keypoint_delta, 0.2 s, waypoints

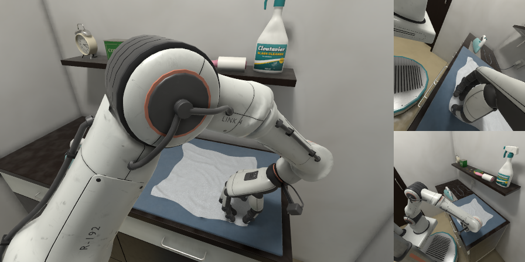R 136 557 400, 2 100 0, -92 1 39, 20, tips 22 46 177, 34 86 178, 9 87 178, -14 57 94, -31 56 84. Camera 578, 0 51 86, 100 0 0

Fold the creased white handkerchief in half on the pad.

R501504499481500509517499493t502519494i498493498m500492497r500500496l501500497
